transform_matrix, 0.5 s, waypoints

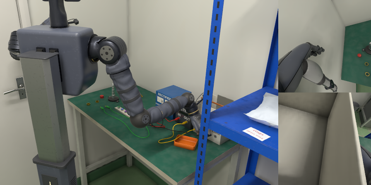R 329 -629 29, 33 -13 -94, -72 -67 -16, 0, tips 14 36 105, 19 57 107, 7 45 63, -10 43 56, -22 42 51. L 558 255 404, 0 0 -100, -100 0 0, 96, tips 15 12 123, 21 -106 124, 4 -106 125, -13 -107 122, -28 -104 102. Base. Camera -916 -642 785, 88 27 -39, 29 -96 0
right matrix: 0.609 -0.722 0.327 0.329 -0.729 -0.673 -0.127 -0.629 0.312 -0.161 -0.936 0.029; gripper: 0.000; thumb: 0.014 0.036 0.105; index: 0.019 0.057 0.107; middle: 0.007 0.045 0.063; ring: -0.010 0.043 0.056; little: -0.022 0.042 0.051
left matrix: 0.000 -1.000 0.002 0.558 -1.000 0.000 -0.002 0.255 0.002 -0.002 -1.000 0.404; gripper: 0.096; thumb: 0.015 0.012 0.123; index: 0.021 -0.106 0.124; middle: 0.004 -0.106 0.125; ring: -0.013 -0.107 0.122; little: -0.028 -0.104 0.102
base: 0.000 0.000 0.000

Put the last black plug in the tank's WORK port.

right matrix: 0.563 -0.764 0.315 0.344 -0.767 -0.625 -0.143 -0.639 0.306 -0.161 -0.938 0.030; thumb: 0.020 0.056 0.092; index: 0.023 0.037 0.093; ring: -0.010 0.044 0.055
left matrix: 0.000 -1.000 0.000 0.560 -1.000 0.000 0.000 0.253 0.000 0.000 -1.000 0.404
